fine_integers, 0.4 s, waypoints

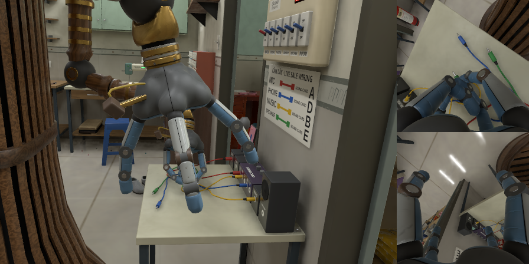R 398 -459 1048, 25 0 -97, 1 100 0, 195, tips 0 -110 179, 109 0 179, 0 109 179, -109 0 179. L 411 -28 821, -9 -45 -89, -98 18 1, 2, tips 0 -2 165, -26 0 110, 0 -24 166, 15 0 140. Base. Camera 356 -945 1248, 11 96 -26, 99 -10 4
39837,-45866,104799,93,28863,39,19540,0,-10963,17891,10944,2,17897,-1,10941,17898,-10942,2,17897,41079,-2803,82143,17561,-21070,4194,227,0,-184,16467,-2631,-8,10978,20,-2370,16610,1466,-1,13959,0,0,0

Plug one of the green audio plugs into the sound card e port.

39789,-45864,104816,93,28854,33,19540,0,-10956,17894,10935,2,17900,-1,10935,17900,-10935,2,17900,43454,-3720,82235,20735,-19133,5659,0,0,-1569,14991,-2543,-9,11297,-55,-418,15335,2143,-1,12774,-4,5,2
